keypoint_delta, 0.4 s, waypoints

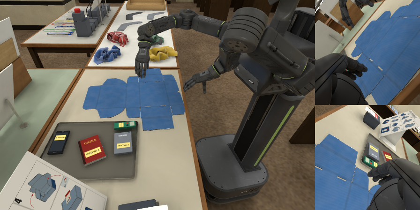R -59 489 842, 0 100 -3, -17 -3 -98, 81, tips 13 -10 103, 18 89 104, 3 90 105, -11 90 102, -24 88 86. L 189 528 734, -16 99 -6, 98 15 -10, 81, tips 13 10 103, 18 -89 104, 3 -90 105, -11 -90 102, -24 -88 86. Base. Camera 642, 1 65 76, 100 -1 0

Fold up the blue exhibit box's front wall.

R501500499499499501499499501t500500500r500500500 L501500499499500501499500501m500500500l500500500 B492439506
